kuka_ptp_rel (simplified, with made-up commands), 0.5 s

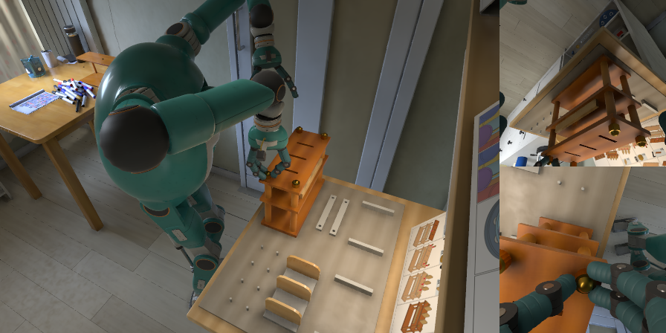R joints 126 93 -107 132 -68 77 65, 318 -269 207, 0 3 -100, -99 15 0, 8, tips 0 -14 145, 12 12 146, -12 12 146. L joints 112 70 -81 133 -72 53 97, 328 34 250, 12 -48 -87, 98 20 3, 126, tips 0 75 145, 12 -74 147, -12 -74 147. Torso joints 485. Base. Camera 323 -867 753, -6 75 -66, 100 4 -5

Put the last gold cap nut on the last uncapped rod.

R: PTP_REL {A1 2.97, A2 -0.37, A3 -4.34, A4 0.67, A5 -0.91, A6 -1.71, A7 64.57}
R: GRIP(0.0)
L: PTP_REL {A1 -0.75, A2 -0.22, A3 -0.32, A4 -0.26, A5 -0.14, A6 -0.27, A7 -0.38}
SET_torso({t1 2.1})
